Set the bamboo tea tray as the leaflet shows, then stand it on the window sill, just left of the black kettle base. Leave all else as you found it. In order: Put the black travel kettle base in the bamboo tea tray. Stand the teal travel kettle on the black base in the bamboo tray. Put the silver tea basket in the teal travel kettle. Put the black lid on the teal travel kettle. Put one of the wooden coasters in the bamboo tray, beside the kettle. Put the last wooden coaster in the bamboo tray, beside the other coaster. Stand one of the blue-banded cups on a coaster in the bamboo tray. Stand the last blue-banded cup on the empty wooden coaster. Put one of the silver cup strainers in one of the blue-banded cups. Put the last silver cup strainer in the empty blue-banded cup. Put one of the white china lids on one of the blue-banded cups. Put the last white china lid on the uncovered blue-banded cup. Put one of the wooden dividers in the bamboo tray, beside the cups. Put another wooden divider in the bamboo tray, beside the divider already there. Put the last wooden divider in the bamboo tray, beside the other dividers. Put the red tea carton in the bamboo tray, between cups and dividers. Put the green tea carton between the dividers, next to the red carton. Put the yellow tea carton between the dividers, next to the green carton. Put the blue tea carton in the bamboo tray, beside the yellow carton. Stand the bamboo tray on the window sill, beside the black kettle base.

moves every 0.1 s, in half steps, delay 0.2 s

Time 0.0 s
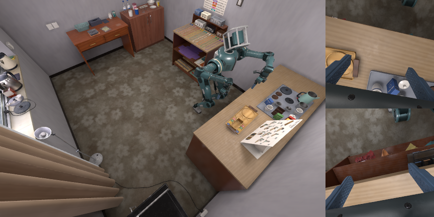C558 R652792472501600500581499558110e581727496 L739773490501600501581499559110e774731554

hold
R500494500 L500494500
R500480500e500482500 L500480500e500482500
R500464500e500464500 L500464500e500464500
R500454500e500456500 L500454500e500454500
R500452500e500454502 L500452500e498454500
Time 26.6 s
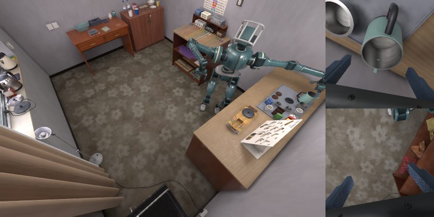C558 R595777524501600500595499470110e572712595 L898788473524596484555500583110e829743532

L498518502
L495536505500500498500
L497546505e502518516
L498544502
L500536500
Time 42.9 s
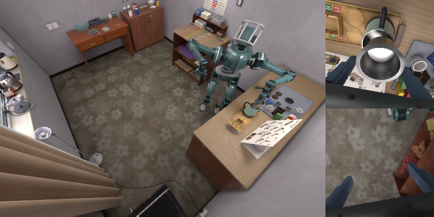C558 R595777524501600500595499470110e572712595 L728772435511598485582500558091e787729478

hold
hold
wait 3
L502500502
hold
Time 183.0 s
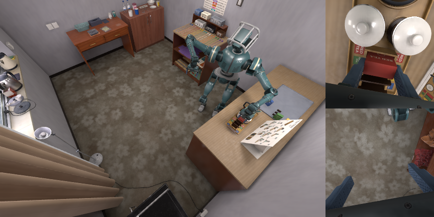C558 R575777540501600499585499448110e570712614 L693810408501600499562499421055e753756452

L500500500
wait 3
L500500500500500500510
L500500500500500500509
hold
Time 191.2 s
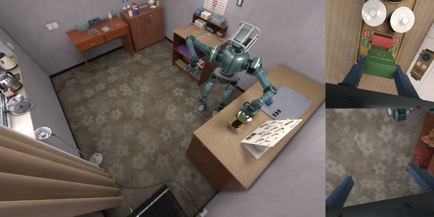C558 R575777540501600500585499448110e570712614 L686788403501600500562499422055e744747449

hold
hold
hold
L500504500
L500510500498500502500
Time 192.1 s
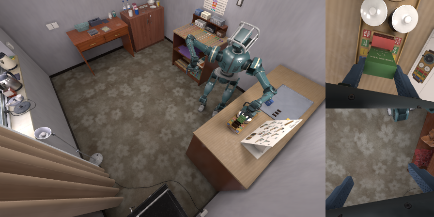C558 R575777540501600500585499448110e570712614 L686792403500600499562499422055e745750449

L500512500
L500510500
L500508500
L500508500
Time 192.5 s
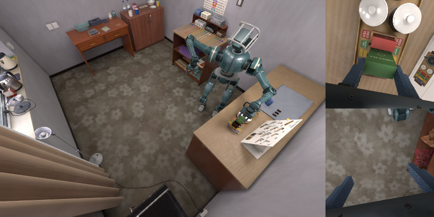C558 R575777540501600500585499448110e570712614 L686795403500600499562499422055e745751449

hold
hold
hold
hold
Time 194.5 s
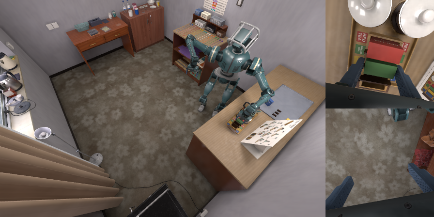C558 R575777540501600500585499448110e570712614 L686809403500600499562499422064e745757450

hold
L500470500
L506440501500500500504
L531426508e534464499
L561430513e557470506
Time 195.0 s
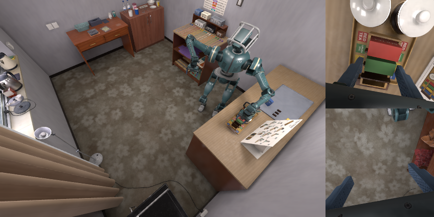C558 R575777540501600500585499448110e570712614 L687803403500600499562499422068e745755450

L581440515502502500500e571476514
L589452515
L595460514
L597466514
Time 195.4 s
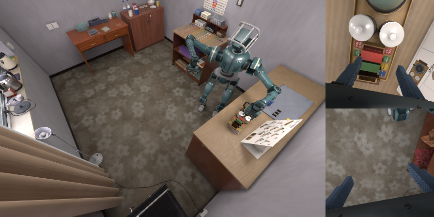C558 R575777540501600500585499448110e570712614 L703789406500600499561499421068e760749453

L599472514
L601476512500502500500
L602480507
L602482503
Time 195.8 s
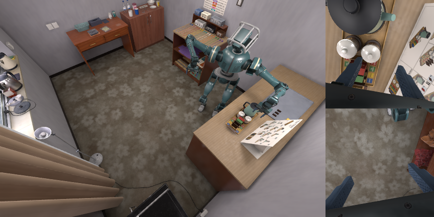C558 R575777540501600500585499448110e570712614 L724783409500600499561500421068e777746461

L602484503
L603486501
L603490499500502498500
L603494497
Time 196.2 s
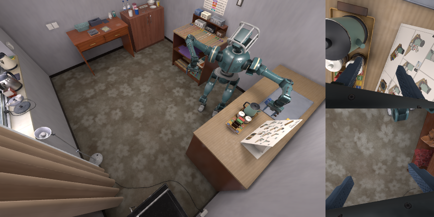C558 R575777540501600499585499448110e570712614 L747779410500600499561500420068e789742470

L604498493
L604500491502500500500
L602506489
L603510487
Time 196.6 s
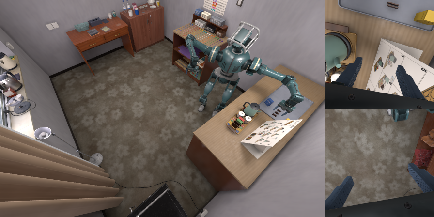C558 R575777540501600499585499448110e570712614 L770778409500600500560500420068e795740477

L601516483
L598524482498502500500
L594536480
L588546481
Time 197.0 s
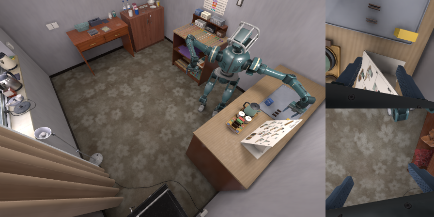C558 R575777540501600499585499448110e570712615 L792782406499600500559501419068e797739479

L568556482
L549562487500500498500
L525556490
L511544494
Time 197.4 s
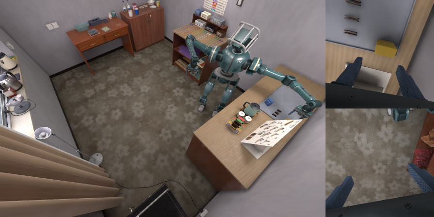C558 R575777540501600499585499448110e570712615 L808793403500600500559500419068e794742476

L502524498
L500506500
hold
L500500500
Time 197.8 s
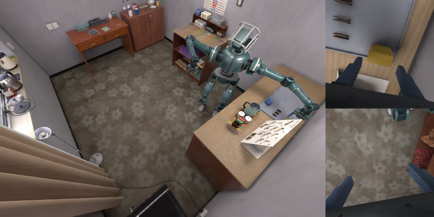C558 R575777540501600500585499448110e570712614 L810799402500600500559500419068e794743475

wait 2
L502514502
L505530503
L502538502
L500536500
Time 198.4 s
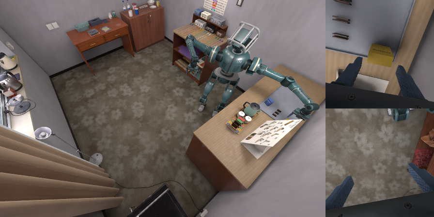C558 R575777540501600500585499448110e570712614 L810801402500600500559500419068e794744475

L500530498
L500520500
L500512500
hold
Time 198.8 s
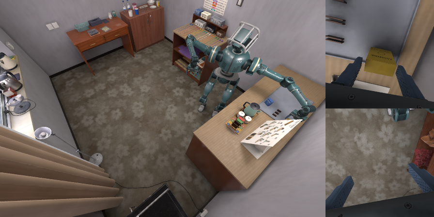C558 R575777540501600500585499448110e570712614 L810809402500600500559500419068e793745475

hold
L498498500500500500482
hold
L500500500
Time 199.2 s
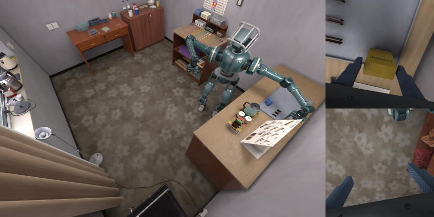C558 R575777540501600500585499448110e570712614 L810809402500600500559500419068e793745475

hold
hold
hold
L500474500
L496444503
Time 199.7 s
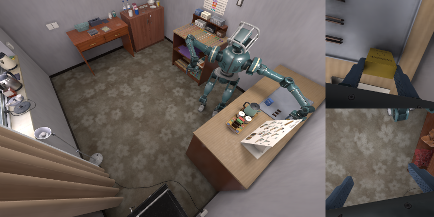C558 R575777540501600500585499448110e570712614 L810809402500600500559500419055e793745475

L481420511
L460410520
L441412527
L428426531
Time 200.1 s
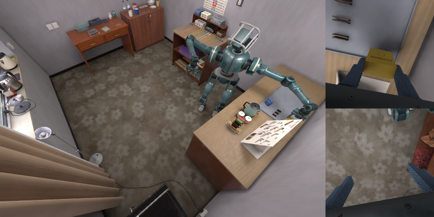C558 R575777540501600500585499448110e570712614 L807796404501600500559500419055e797741479

L413438529
L405448526
L400456519
L397464513
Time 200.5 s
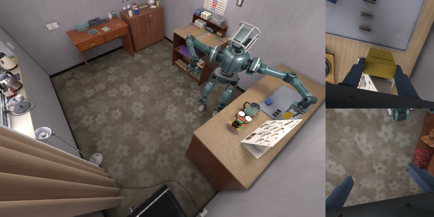C558 R575777540501600500585499448110e570712614 L790781410501600499559499419055e800738483

L392470506500498500500
L391474500
L390480494
L391484490
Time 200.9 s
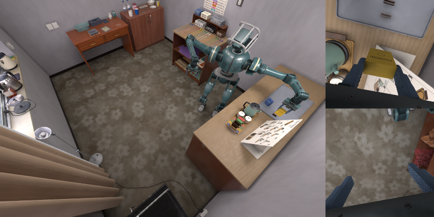C558 R575777540501600500585499448110e570712614 L767773412501600499560499420055e795741476

L391488484e439510440
L390492482
L392496479500498500500e432496447
L392500477e430482452
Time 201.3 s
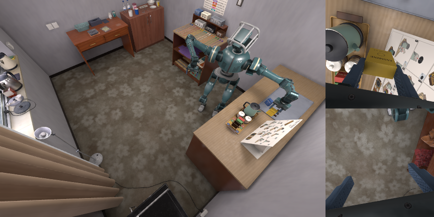C558 R575777540500600500585499448110e570712614 L743769409501600499560499420055e781744464

L391500475e429478458
L392504477e421484459
L394512477500498502500e416494464
L392518477e411500469
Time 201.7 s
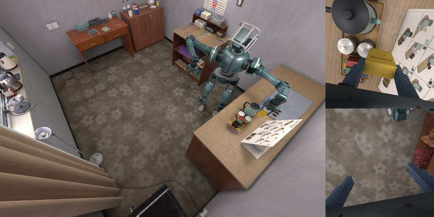C558 R575777540501600500585499448110e570712614 L719770404501600500561499420055e765740454

L394522481e411500474
L397528485
L407540487
L422550491
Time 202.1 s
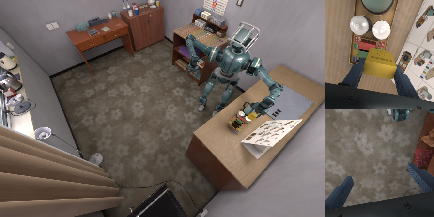C558 R575777540501600500585499448110e570712614 L695774399501600500561500421055e745740448

L447550496498498500500
L473544498
L492532499
L498522500
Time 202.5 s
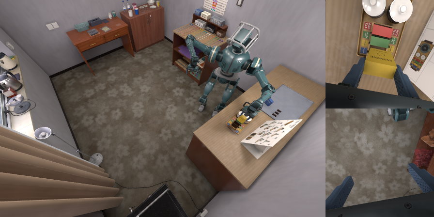C558 R575777540501600500585499448110e570712614 L681784398501600499562499421055e735744448

L500512500
L500506500
hold
hold
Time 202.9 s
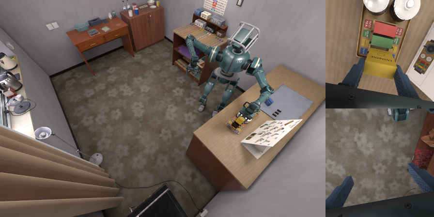C558 R575777540501600500585499448110e570712614 L680788398501600499562499421055e735746448

hold
L500506500502500500500
L500510500502500502500
L500516500
L500520500
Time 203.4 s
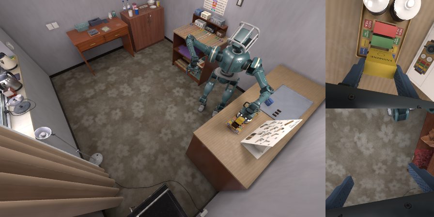C558 R575777540501600500585499448110e570712614 L680789398501600500562499421055e735746448

L500522500
L500520500
L500516500
L500510500
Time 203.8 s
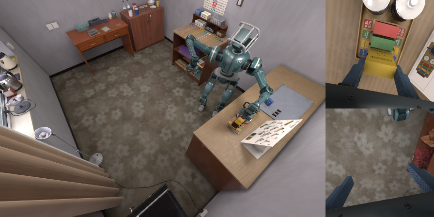C558 R575777540501600500585499448110e570712614 L680794398500600500562500421055e735748448

L500506500
L500506500
hold
L500502500
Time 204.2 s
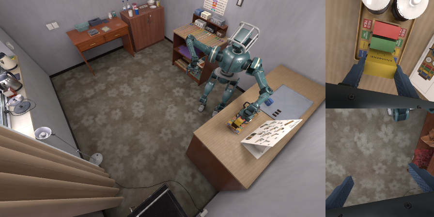C558 R575777540501600500585499448110e570712614 L680796398500600500562500421055e735749448

hold
hold
L500518500
L500538500
L500548500
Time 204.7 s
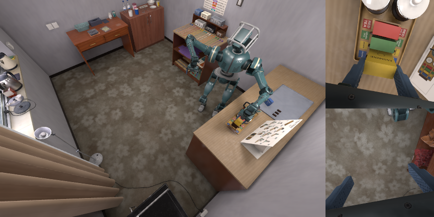C558 R575777540501600500585499448110e570712614 L680797398500600500562500421055e735750448

L500546500
L500540500
L500528500
L498514500
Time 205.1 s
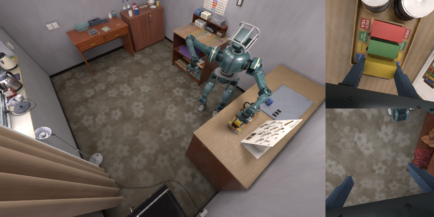C558 R575777540501600500585499448110e570712614 L680807398500600500562500421055e735755449

L498504500
hold
hold
L500502500500500500510
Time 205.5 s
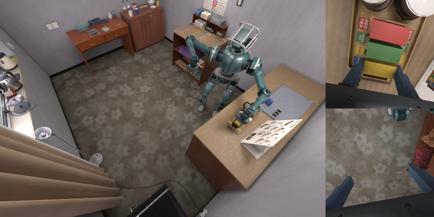C558 R575777540501600499585499448110e570712614 L680809398500600500562500421055e735755449

L500502500500500500509
hold
hold
hold
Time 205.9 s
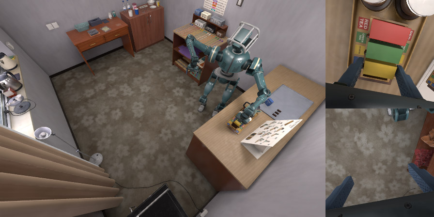C558 R575777540501600500585499448110e570712614 L680810398500600500562500421064e735755449

hold
L500468500e503478495
L502432502500500500504
L513410508500502500500
L529406516502504500500
L549414529502506500500
